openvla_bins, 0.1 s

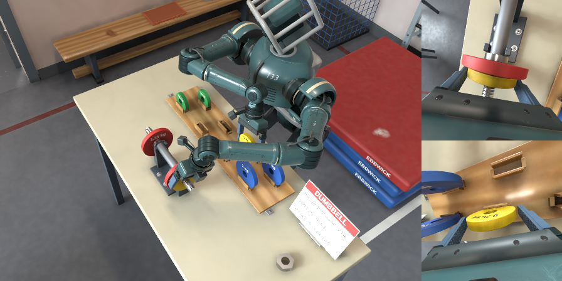R 144 15 1488, -7 85 52, -53 -47 70, 110. L -83 130 1317, -37 52 77, 81 -24 54, 95. Base. Camera 1199, 0 -65 -76

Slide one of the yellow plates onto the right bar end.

128 128 128 128 128 128 255 127 128 128 128 128 128 196 128 128 128
